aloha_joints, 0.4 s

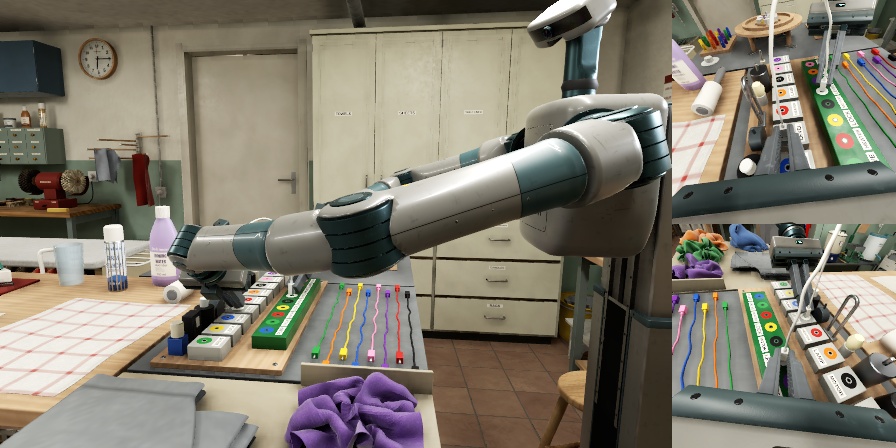R joints 71 44 -90 102 -96 29 -13, 663 -64 64, 32 71 -62, 91 -41 1, 12. L joints 73 26 -82 55 -53 61 -77, 768 62 62, 2 -78 -63, -100 -3 -1, 12. Torso joints 732. Base. Camera 405 964 387, 14 -98 -16, -99 -15 0
[1.272, 0.448, -1.434, 0.957, -0.926, 1.060, -1.345, 0.09, 1.244, 0.774, -1.568, 1.788, -1.678, 0.512, -0.228, 0.09, 0.732, 0.000, 0.000, 0.000]

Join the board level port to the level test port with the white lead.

[1.265, 0.427, -1.443, 0.918, -0.936, 1.069, -1.358, 0.00, 1.243, 0.756, -1.591, 1.759, -1.671, 0.521, -0.233, 0.00, 0.731, 0.000, 0.000, 0.000]
